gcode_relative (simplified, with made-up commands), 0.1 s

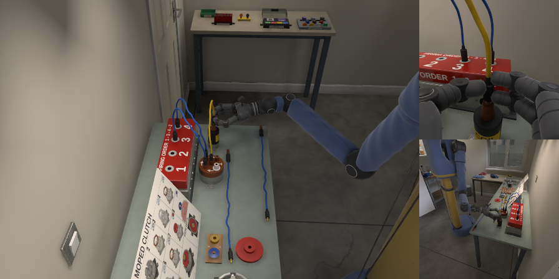R 47 -1026 170, 67 -72 -17, -73 -68 -5, 5, tips 0 -16 159, 15 10 162, -15 14 162. Base. Camera 1105 -270 1193, -60 -44 -66, -59 81 -1

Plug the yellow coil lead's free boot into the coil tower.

G91 G1 X0.1 Y-0.8 Z-3.8 A0.0 B0.0 C0.0 S0.0
